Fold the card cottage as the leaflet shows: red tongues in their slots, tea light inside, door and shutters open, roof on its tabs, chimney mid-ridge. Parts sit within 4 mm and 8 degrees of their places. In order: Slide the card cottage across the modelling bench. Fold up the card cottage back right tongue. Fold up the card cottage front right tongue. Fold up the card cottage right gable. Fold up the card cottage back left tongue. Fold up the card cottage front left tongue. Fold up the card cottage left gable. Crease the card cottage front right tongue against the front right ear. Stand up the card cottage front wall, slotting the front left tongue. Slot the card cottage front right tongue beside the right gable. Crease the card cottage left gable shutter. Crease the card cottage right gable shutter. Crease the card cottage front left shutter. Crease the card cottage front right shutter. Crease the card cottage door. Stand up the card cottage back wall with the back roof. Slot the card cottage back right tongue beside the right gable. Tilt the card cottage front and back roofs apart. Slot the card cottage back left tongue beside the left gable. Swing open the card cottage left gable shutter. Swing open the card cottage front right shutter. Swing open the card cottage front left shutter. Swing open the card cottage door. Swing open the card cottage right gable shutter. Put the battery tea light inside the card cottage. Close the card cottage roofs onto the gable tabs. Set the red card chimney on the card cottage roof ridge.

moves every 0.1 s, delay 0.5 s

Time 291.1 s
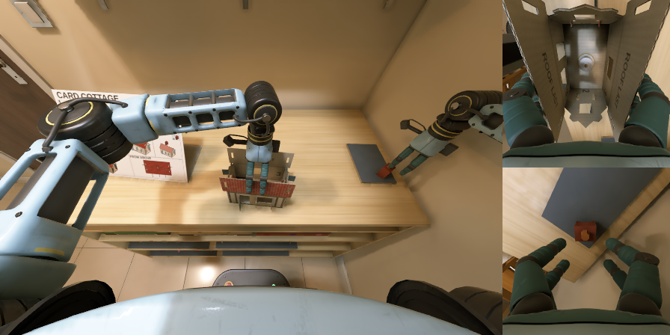C554 R626612335500600500581500558054t519465631i519535631m481535632r481465631e619545259 L502602322500600500512500599112t518572627i519429627m481429628r481571627e428548302 E500554

Lt500488502i500516503m500516503r500484503
Lt500493500i500512501m500512501r500487501
Lt500495500i500509500m500509500r500489500
Lt500496499i500508499m500508499
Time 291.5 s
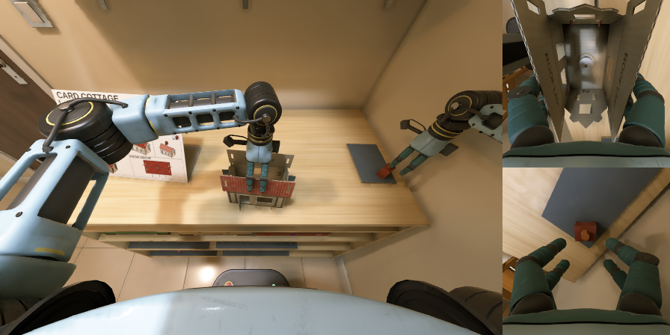C554 R626612335500600500581500558054t519465631i519535631m481535632r481465631e619545259 L502603322500600500512500599102t518560632i519442632m481442633r481559633e428549302 E500554

Lt500496499i500508499m500508499r500490499
Lt500495499i500508499m500508499r500490499
Lt500494499i500509498m500509498r500488498
L499499498t500497499i500504498m500504498r500494498
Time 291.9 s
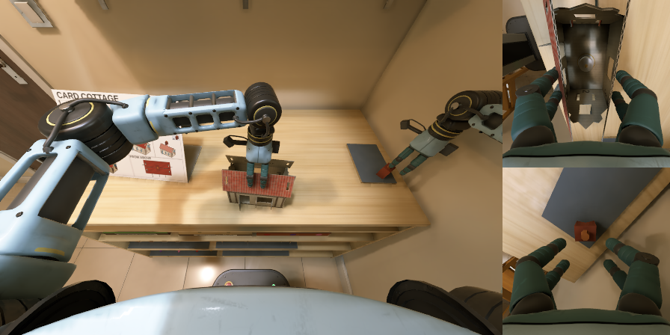C554 R626612335500600500581500558054t519465631i519535631m481535632r481465631e619545259 L502603322500600500512500599077t518548634i519455635m481455635r481547634e428549302 E500554

Lt500501500i500498499m500498499r500500499
L498499498t500503499
Lm500499500
L498500498t500493499i500506499m500508499r500492499
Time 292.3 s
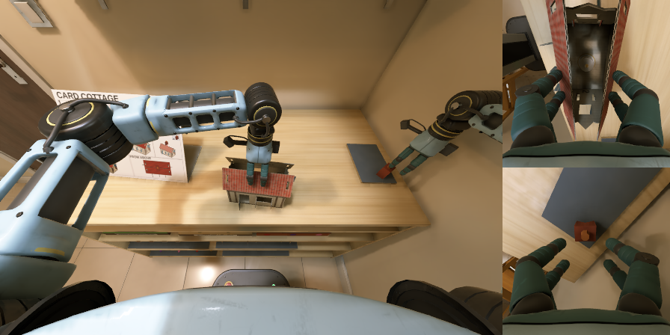C554 R626612335500600500581500558054t519465631i519535631m481535632r481465631e619545259 L502603322500600500512500599068t518544633i519460634m481459634r481543634e428549302 E500554

L499501498
L499502498i500507499r500491499
L499502499
L499502499
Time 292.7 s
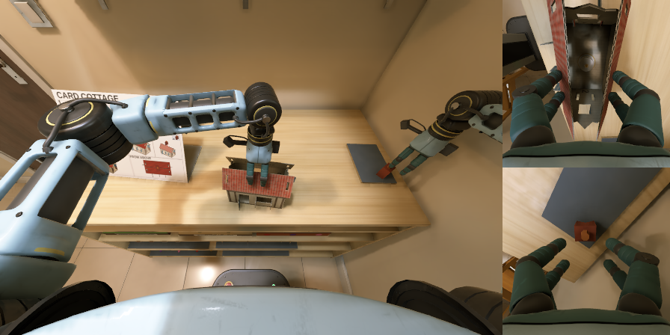C554 R626612335500600500581500558054t519465631i519535631m481535632r481465631e619545259 L502603322500600500512500599071t518545632i519458632m481458632r481544632e428549302 E500554

L499503499
L499503499
L499503499
L499504499
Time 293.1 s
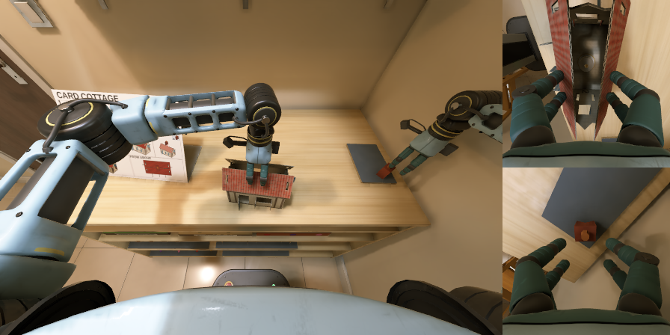C554 R626612335500600500581500558054t519465631i519535631m481535632r481465631e620545259 L502603321500600500512500599062t518540631i519462631m481462632r481539631e428549302 E500554

Lm500502500
hold
L499503499
hold
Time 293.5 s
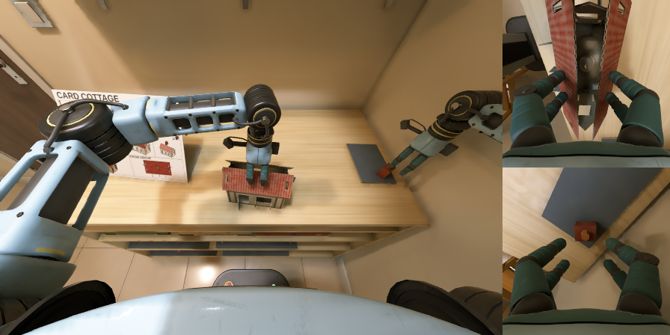C554 R626612335500600500581500558054t519465631i519535631m481535632r481465631e620545259 L502604322500600500512500599059t518539631i519464631m481463631r481538631e428549303 E500554

Lr500498500
hold
hold
L499505499
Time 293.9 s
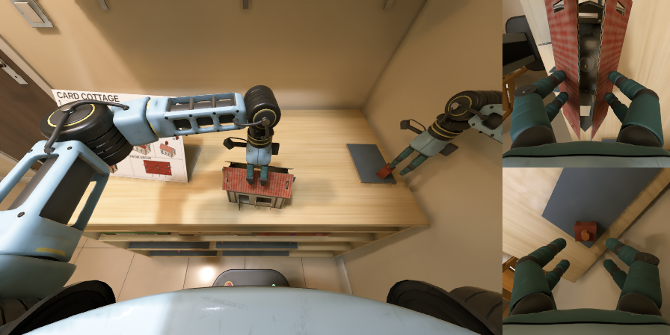C554 R626612335500600500581500558054t519465631i519535631m481535632r481465631e620545259 L502604322500600500512500599058t518538631i519465631m481464631r481537631e428549303 E500554

L499509499
L499509499
L498507499
hold
hold
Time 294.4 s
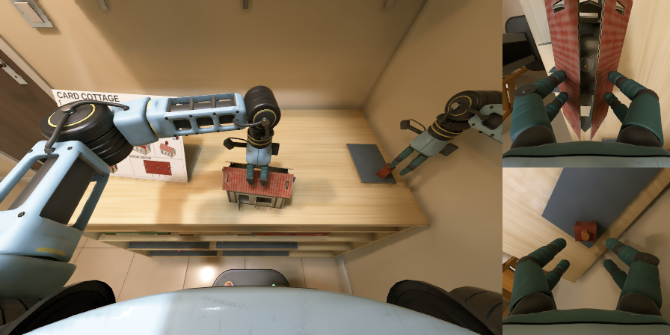C554 R626612335500600500581500558054t519465631i519535631m481535632r481465631e620545260 L502604322500600500512500599057t518538631i519465631m481464631r481537631e428549303 E500554

L499508499
L499512499
L498512499
hold
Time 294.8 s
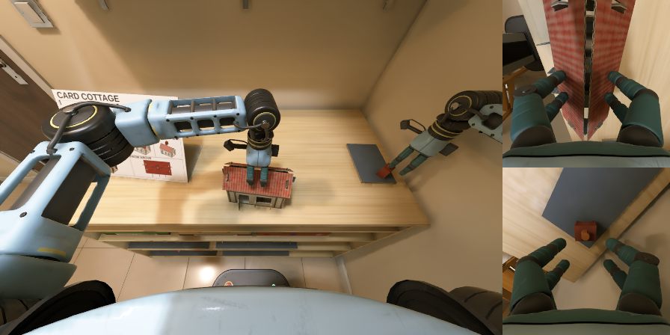C554 R626612336500600500581500558054t519465631i519535631m481535632r481465631e619545260 L502606322500600500512500599057t518538631i519465631m481464631r481537631e427550303 E500554

hold
hold
hold
L498512500
L498514500
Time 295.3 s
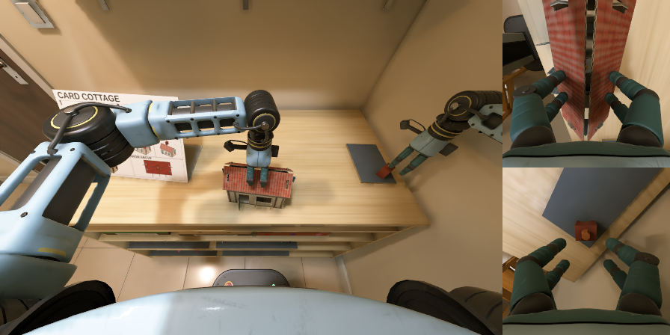C554 R626612336500600500581500558054t519465631i519535631m481535632r481465631e620545260 L502607322500600500512500599058t518538631i519464631m481463631r481537631e428551303 E500554

hold
hold
hold
hold
L498514499
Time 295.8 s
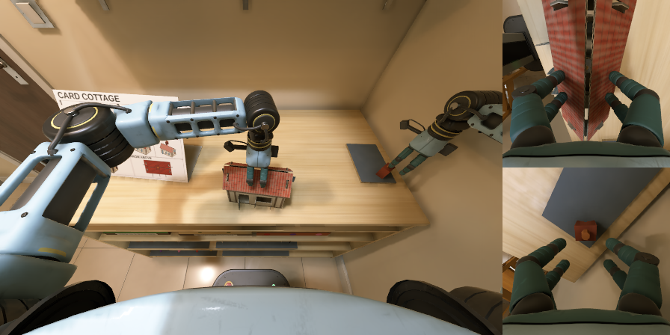C554 R626612336500600500581500558054t519465631i519535631m481535632r481465631e619545261 L502607322500600500512499599059t518538631i519464631m481463631r481537631e427551303 E500554

L498515499
hold
L498515500
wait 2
R499509501 L498504500t500499500i500502500m500502500
R499517501 L498492499i500501500m500501500r500499500
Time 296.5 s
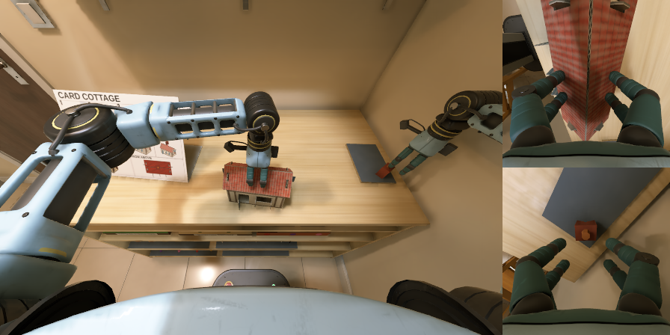C554 R626612336500600500581500558054t519465631i519535631m481535632r481465631e619545261 L502608322501600501512499599059t518539631i519464631m481463631r481538631e428551304 E500554

R499524500 L497479500t500501500i500499500m500499500r500501500
R498524499 L494467500t500503500i500497500m500497500r500503500
R498523497 L481465500i500495500m500496500r500504500
R499520497 L466472501m500496500
R499514498 L449482505
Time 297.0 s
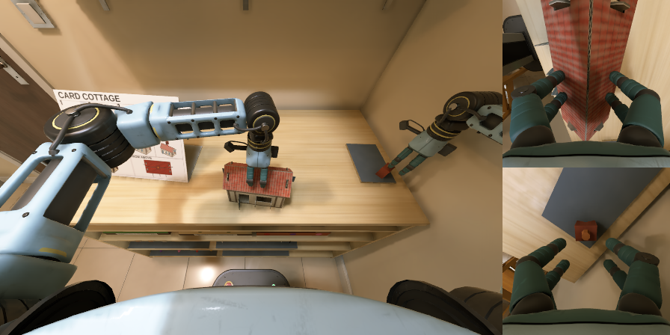C554 R626614336500600500581500558054t519465631i519535631m481535632r481465631e619546261 L502607322500600500512500599060t518539631i519463631m481462631r481538631e428551303 E500554

L439489508
L432493507
L430494505
L429495499
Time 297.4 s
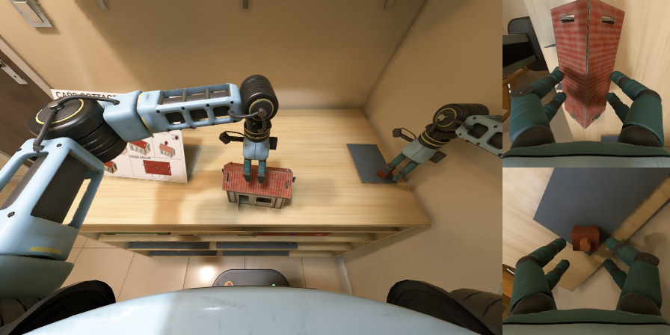C554 R626622335500600500581500558054t519465631i519535631m481535632r481465631e619548261 L497597322500600500512500599066t518542631i519460631m481459631r481541631e423546302 E500554

L430496495
L432498491
L436499489
L446499489
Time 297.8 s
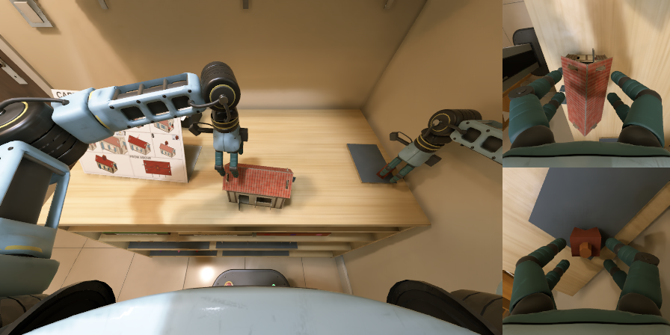C554 R626624335500600500581500558054t519465631i519535631m481535632r481465631e619548261 L480594324501600500512500599067t518542631i519459631m481458631r481542631e411546297 E500554

L458499491
L474500494
L487500496
L495500498
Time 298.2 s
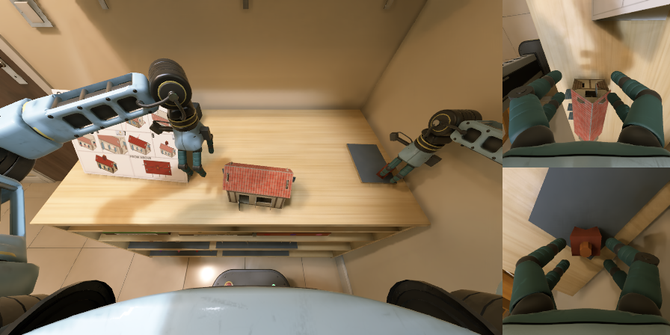C554 R626624335500600500581500558054t519465631i519535631m481535632r481465631e619548261 L456593323501600500512499599068t518542631i519458631m481458631r481542631e390547284 E500554

hold
hold
R499500500t500506500i500494500m500494500r500506500
Rt500512500i500488500m500488500r500512500
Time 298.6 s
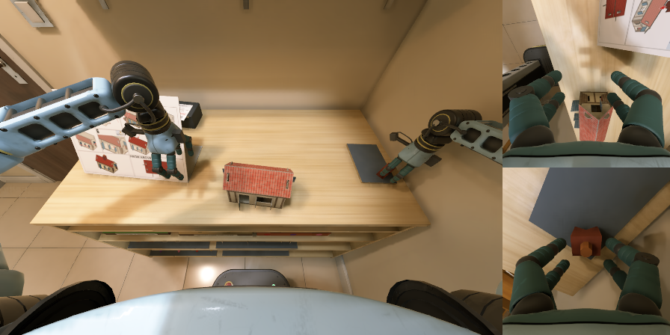C554 R626624335500600500581500558054t519465631i519535631m481535632r481465631e619548262 L445593321500600500512500599068t518542631i519458631m481458631r481542631e383547276 E500554

Rt500512500i500488500m500488500r500512500
R500499500t500502499i500498499m500497499r500503499
Rt500505499i500492499m500492498r500508498
Rt500508498i500488497m500489497r500511497
Rt500510497i500485496m500487496r500513496
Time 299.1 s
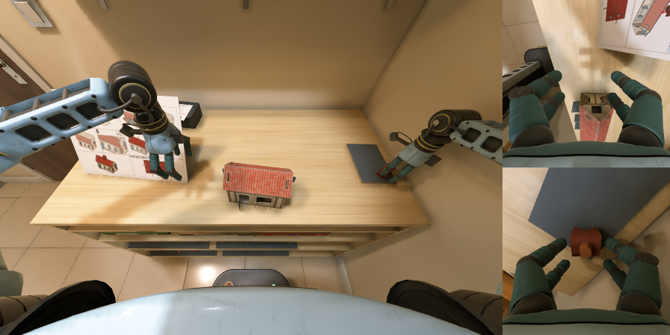C554 R626624335500600500581500558045t519470631i519531631m481531632r481469632e619548262 L445593320500600500512500599068t518542631i519458631m481458631r481542631e383547276 E500554

Rt500510497i500486496m500489497r500511497
Ri500485496
hold
Rt500509498
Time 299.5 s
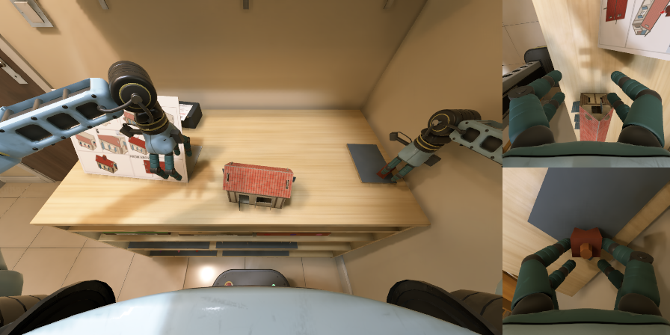C554 R627624336500600500581500558035t519475631i519526631m481524631r481477631e619548262 L445593321500600500512500599068t518542631i519458631m481458631r481542631e383547276 E500554

hold
hold
R499487499
R499474499
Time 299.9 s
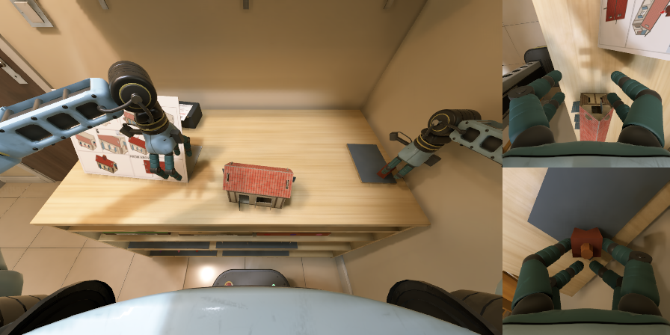C554 R627624336500600500581500558033t519476631i519525631m481511627r481490627e619548262 L445593320500600500512500599068t518542631i519458631m481458631r481542631e383547276 E500554

R496459498
R490451498500499500500
R474452495499495500500
R457459494499492500500
R443468491499489500500
R434475490500487500500e499490500
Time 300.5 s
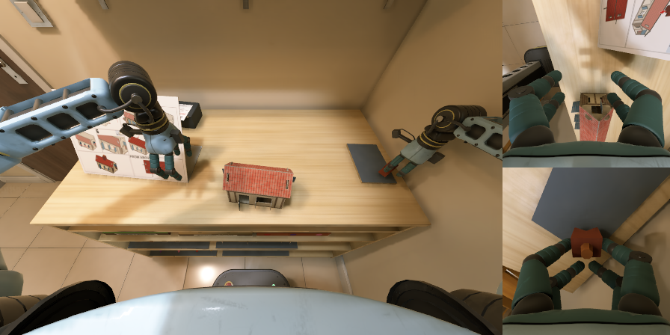C554 R626620336500600500581500558033t519476631i519525631m481511627r481490627e619548261 L445593320500600500512500599068t518542631i519458631m481458631r481542631e383547276 E500554

R431478490500486500500e498490503
R429480489500485500500
R429480489499485501500
R428480489499486501500
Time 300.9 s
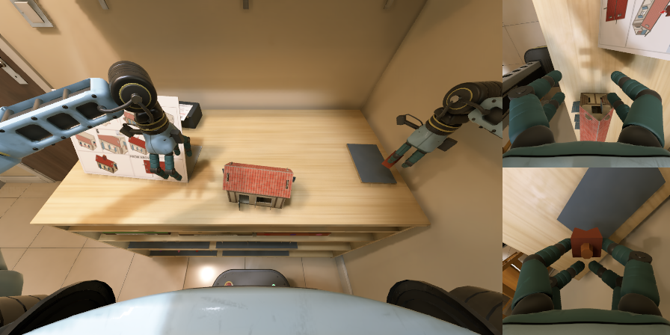C554 R618605335500600500578500563033t519476631i519525631m481511627r481490627e620545258 L445593321500600500512500599068t518542631i519458631m481458631r481542631e383547276 E500554

R428481489499486501500
R428481489499486501500
R428481489499485501500e482482528
R429481489500485501500
